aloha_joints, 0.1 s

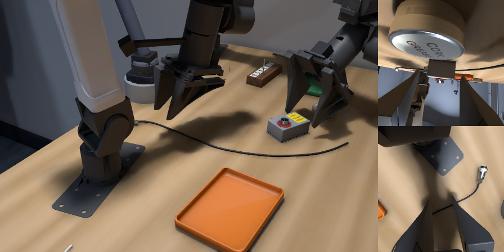R joints 56 -8 125 75 85 -3, 125 -181 77, -19 -12 -97, -85 52 10, 36. L joints 34 43 72 69 38 -100, 360 -36 31, -49 -62 -61, 76 -65 5, 70. Camera 374 -735 409, -29 80 -52, 94 34 0
[0.599, 0.758, 1.265, 1.207, 0.656, -1.745, 0.94, 0.981, -0.136, 2.189, 1.301, 1.482, -0.058, 0.48]

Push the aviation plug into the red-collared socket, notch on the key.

[0.599, 0.759, 1.264, 1.207, 0.656, -1.745, 0.94, 1.139, 0.020, 2.158, 1.301, 1.417, 0.266, 0.48]
